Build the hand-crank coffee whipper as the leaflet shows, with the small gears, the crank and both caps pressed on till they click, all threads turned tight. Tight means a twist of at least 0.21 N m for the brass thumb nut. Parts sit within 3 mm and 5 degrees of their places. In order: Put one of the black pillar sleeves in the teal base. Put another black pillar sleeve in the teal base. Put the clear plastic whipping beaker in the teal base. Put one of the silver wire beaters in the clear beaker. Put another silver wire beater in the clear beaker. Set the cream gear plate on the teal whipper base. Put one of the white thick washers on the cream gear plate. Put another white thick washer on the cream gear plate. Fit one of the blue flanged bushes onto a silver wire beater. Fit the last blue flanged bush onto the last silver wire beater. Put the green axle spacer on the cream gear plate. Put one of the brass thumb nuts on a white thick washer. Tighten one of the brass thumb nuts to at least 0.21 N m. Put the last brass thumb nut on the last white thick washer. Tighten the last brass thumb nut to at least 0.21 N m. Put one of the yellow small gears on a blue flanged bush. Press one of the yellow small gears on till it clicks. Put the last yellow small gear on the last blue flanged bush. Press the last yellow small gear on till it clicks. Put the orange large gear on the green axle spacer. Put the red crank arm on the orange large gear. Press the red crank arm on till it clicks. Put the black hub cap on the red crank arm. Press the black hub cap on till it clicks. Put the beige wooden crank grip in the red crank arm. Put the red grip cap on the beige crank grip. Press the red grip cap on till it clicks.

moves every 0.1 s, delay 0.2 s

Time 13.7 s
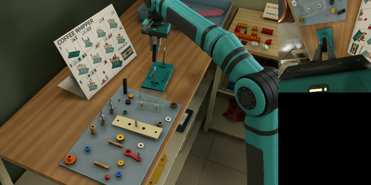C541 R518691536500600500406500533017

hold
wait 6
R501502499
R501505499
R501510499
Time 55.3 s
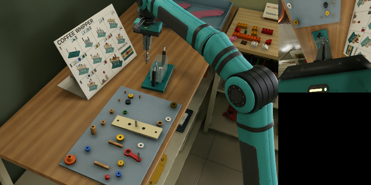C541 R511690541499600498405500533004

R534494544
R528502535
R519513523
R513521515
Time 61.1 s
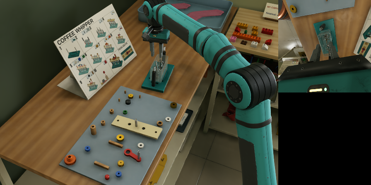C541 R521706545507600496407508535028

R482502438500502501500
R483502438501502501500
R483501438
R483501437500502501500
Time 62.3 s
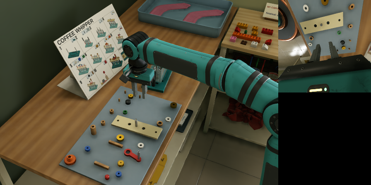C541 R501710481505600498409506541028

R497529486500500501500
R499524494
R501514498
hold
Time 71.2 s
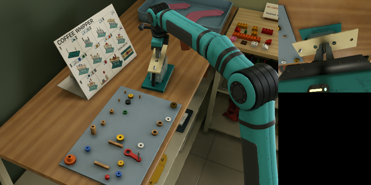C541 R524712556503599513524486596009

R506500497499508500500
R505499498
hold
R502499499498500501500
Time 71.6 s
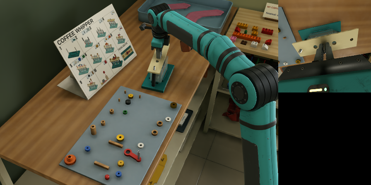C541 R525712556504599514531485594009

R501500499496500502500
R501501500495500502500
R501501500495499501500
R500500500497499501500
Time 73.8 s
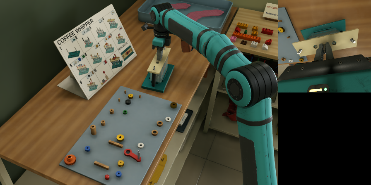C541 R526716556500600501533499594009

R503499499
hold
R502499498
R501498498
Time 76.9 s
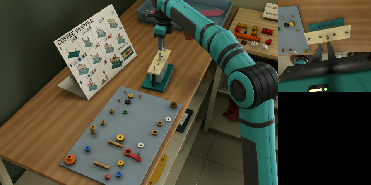C541 R526698551500600500526500597017

R504509464500477500500
R504512462501477500500
R504512461500478500500
R505512461500478500500
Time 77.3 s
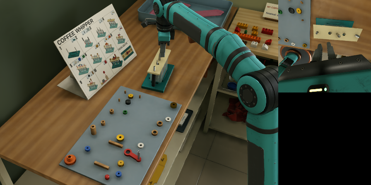C541 R527700540500600500499500600017

R504512462500478500500
R504513462500477500500
R504512462500477500500
R505512461500478500500
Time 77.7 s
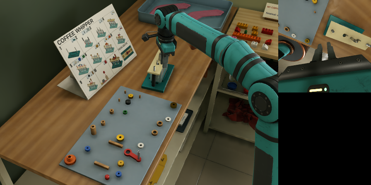C541 R528705527500600500472500596017

R504512462500478500500
R504513461500478500500
R504513462500477500500
R505513462500477500500
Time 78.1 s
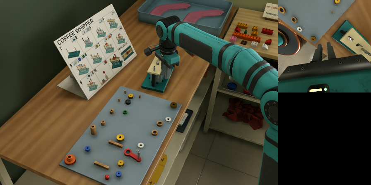C541 R529710514500600500447500585017

R504512462500478500500
R504512461500478500500
R504512462500478500500
R504512465500478500500
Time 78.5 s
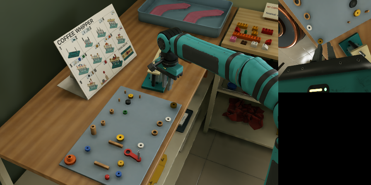C541 R530715501500600500426500567017

R503513469500478500500
R503514474500480500500
R503517478500483501500
R503524481500489501500
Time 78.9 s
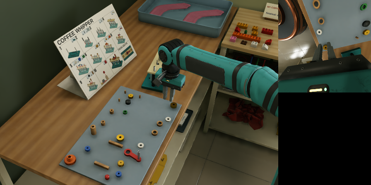C541 R531720489500600500410500544017

R502531483
R502531488500499500500
R501526494
R501515498
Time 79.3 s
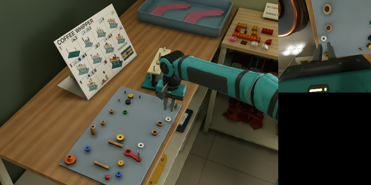C541 R532729483500600500405500532017

R501506499
hold
hold
hold
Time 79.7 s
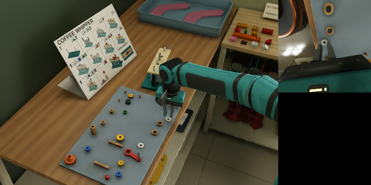C541 R532735482500600500405500533017

R500498499500500500519
hold
hold
R501499499
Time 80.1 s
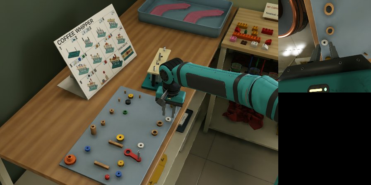C541 R532735482500600500406500533036

R501500499
R501507499
R501514499
R501518499
R501515500
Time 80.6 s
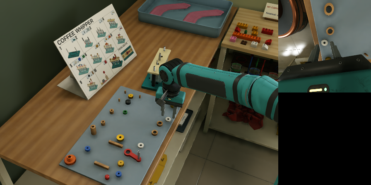C541 R532736482500600500406500533036

R501509499
hold
hold
hold
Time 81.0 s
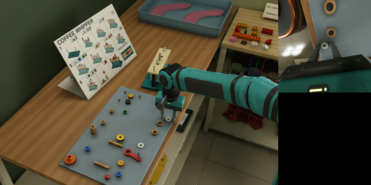C541 R532742482500600500406500533036

R501499500500500500464
hold
hold
hold
hold
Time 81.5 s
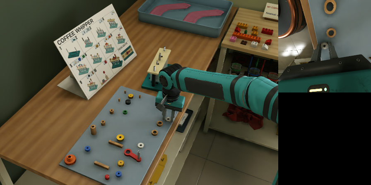C541 R532742482500600500406500533023

hold
R500485499
R499469502
R497453511
R495448522
R492452536
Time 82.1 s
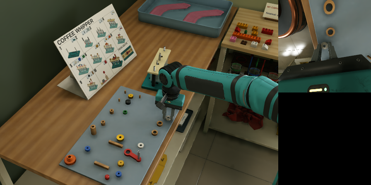C541 R532738482500600500406500533022

R489458545
R487464552
R487466554
R487466555
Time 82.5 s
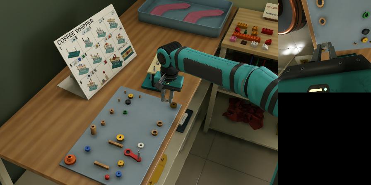C541 R529721493500600500406500533022

R487466554
R486466554
R487468554
R487475550
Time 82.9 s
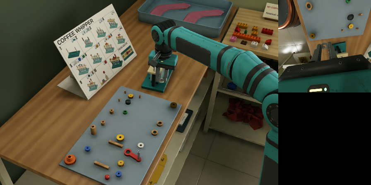C541 R525710512500600500406500533022

R489485544
R492501532
R496514521
R498521510
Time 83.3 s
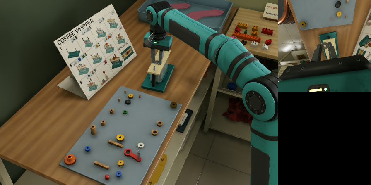C541 R520701530500600500406500533022

R500520503
R500513500
hold
hold
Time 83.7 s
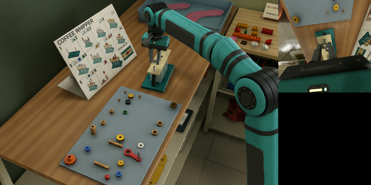C541 R519707536500600500406500533022

hold
R501503498
R501508498
R501514499
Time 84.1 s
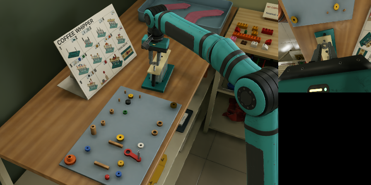C541 R519709536500600500406500533022

R501517499
R501517499
R501515499
R501509499
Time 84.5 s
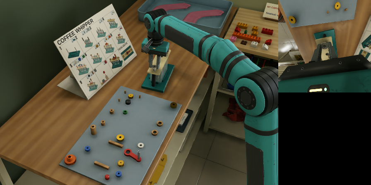C541 R519714536500600500406500533022

hold
hold
hold
R501498499500500500512
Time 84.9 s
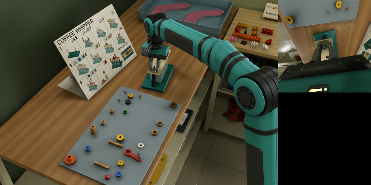C541 R519717536500600500406500533022

hold
hold
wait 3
R500484498
R500471494
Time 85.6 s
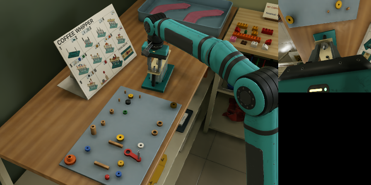C541 R519717536500600500406500533034

R497463478
R495469460
R492484445
R491499439
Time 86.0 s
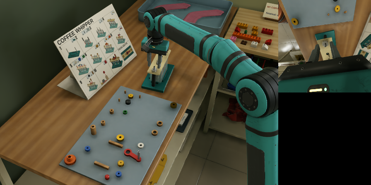C541 R518709532500600500406500533034

R490510436
R490512435
R490512435
R490512435
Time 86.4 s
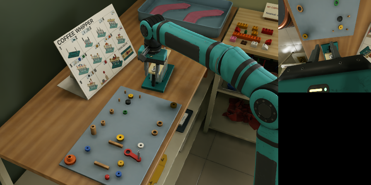C541 R514708511500600500406500533034

R489513435
R490513434
R490512434
R490512435
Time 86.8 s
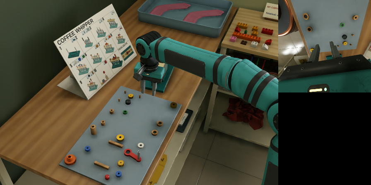C541 R510713489500600500406500533034

R490512435
R490513436
R491516440
R492520448
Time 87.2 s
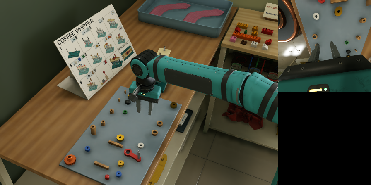C541 R506718466500600500406500533034

R494527461
R496532474
R498531486
R500526493
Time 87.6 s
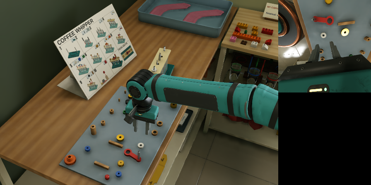C541 R503726449500600500406500533034

R501515498
R501506499
hold
hold
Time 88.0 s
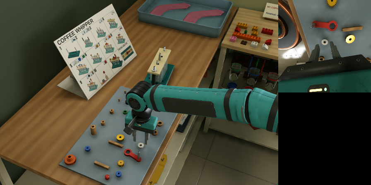C541 R503735447500600500406500533034

R501507499
R501515499
R501519499
R500516500
R501509500
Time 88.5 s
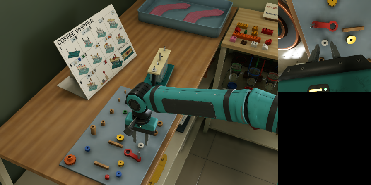C541 R503737447500600500406500533034

hold
hold
hold
hold
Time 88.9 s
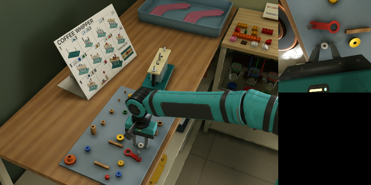C541 R503742447500600500406500533034

R500499499500500500466
hold
hold
hold
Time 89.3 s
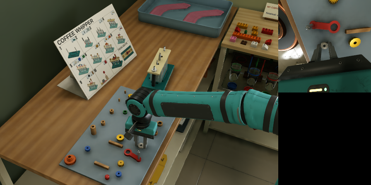C541 R503742447500600500406500533023

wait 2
R501483500
R502467504
R505453516
R508451530
R511460546
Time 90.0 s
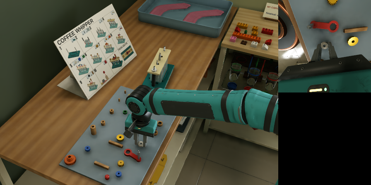C541 R503738447500600500406500533023

R513470557
R515479564
R516482566501500500500
R516482566
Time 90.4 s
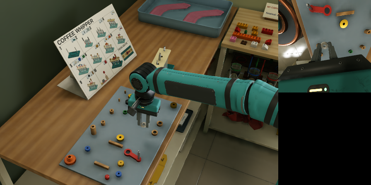C541 R506723461500600499405500533023

R516482565
R515483565
R515483565
R515483566
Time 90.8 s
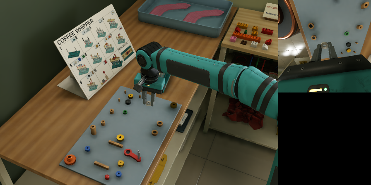C541 R511717484500600499405500533023

R516482566
R516482565
R516483565
R516483565
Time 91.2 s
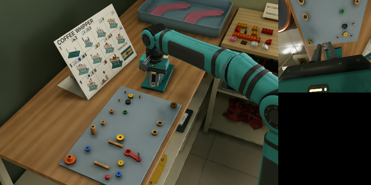C541 R517711507500600500405500533023

R516483565
R515482565
R515482564
R515482564
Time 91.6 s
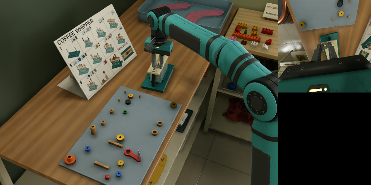C541 R522706531500600500405500533023

R516483564
R515484563
R515488560
R512496549
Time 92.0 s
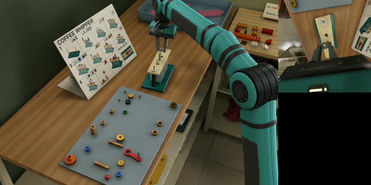C541 R527700554500600500405500533023

R510506538
R506517524
R504524515
R503526508
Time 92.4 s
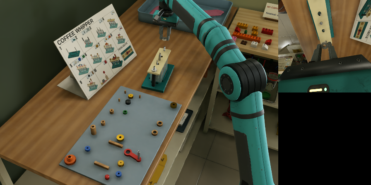C541 R532698572500600500405500533023

R502523503
R501514500
hold
hold
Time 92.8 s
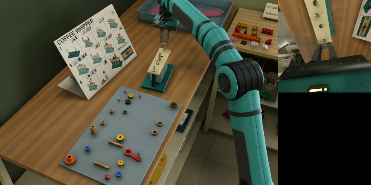C541 R533707577500600500406500533023

R501499499
hold
hold
hold
